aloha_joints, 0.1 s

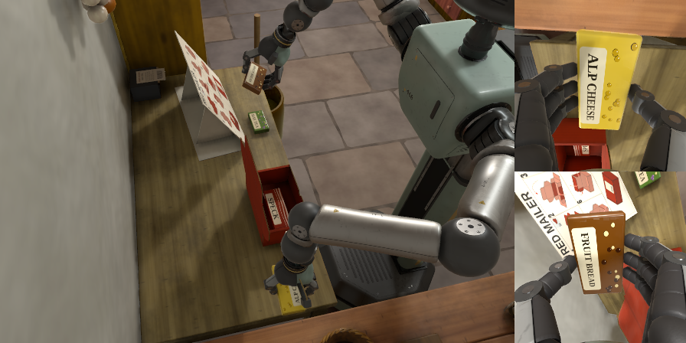R joints 146 39 -127 122 -74 9 8, 532 -256 1180, 42 -18 -89, -81 35 -46, 54, tips 0 -37 145, 23 35 147, 0 35 147, -23 35 146. L joints 108 45 -119 89 -73 12 -49, 575 330 968, 1 0 -100, 100 -3 1, 57, tips 0 42 145, 23 -33 147, 0 -33 147, -23 -33 146. Torso joints 766. Base. Camera 750 687 1961, -14 -59 -79, -98 22 1
[1.881, 0.783, -2.081, 1.545, -1.280, 0.217, -0.860, 0.45, 0.000, 0.042, 0.145, 0.023, -0.033, 0.147, 0.000, -0.033, 0.147, -0.023, -0.033, 0.146, 2.553, 0.676, -2.217, 2.133, -1.294, 0.162, 0.135, 0.43, 0.000, -0.037, 0.145, 0.023, 0.035, 0.147, 0.000, 0.035, 0.147, -0.023, 0.035, 0.146, 0.766, 0.000, 0.000, 0.000]

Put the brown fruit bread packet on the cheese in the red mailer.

[1.880, 0.776, -2.081, 1.537, -1.281, 0.220, -0.861, 0.33, 0.000, 0.036, 0.145, 0.023, -0.029, 0.147, 0.000, -0.030, 0.146, -0.023, -0.031, 0.146, 2.549, 0.677, -2.220, 2.127, -1.292, 0.161, 0.128, 0.31, 0.000, -0.031, 0.144, 0.023, 0.033, 0.146, 0.000, 0.031, 0.146, -0.023, 0.031, 0.146, 0.766, -0.032, 0.014, 0.002]
